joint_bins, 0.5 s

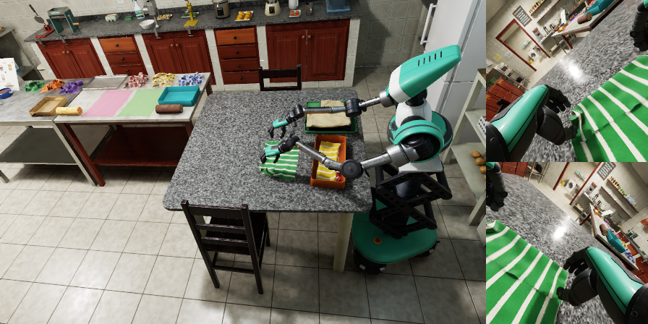R joints 63 13 -38 61 21 -59 24, 739 -124 870, 17 2 -98, 98 8 17, 38, tips 15 20 124, 21 74 125, 4 74 126, -12 74 122, -27 76 109. L joints 68 13 -47 58 24 -56 30, 744 97 872, 19 -2 -98, -98 9 -19, 40, tips 15 -20 124, 21 -74 125, 4 -74 125, -13 -75 122, -27 -77 109. Torso joints 225. Base. Camera 431 1391 2109, 26 -69 -68, -96 -23 -13

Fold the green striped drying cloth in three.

119 135 129 161 132 82 138 115 128 127 128 128 129 128 128 129 128 128 128 128 128 128 128 119 141 131 165 137 83 134 114 128 128 128 128 128 128 128 127 128 128 128 128 128 128 128 128 128 128 128
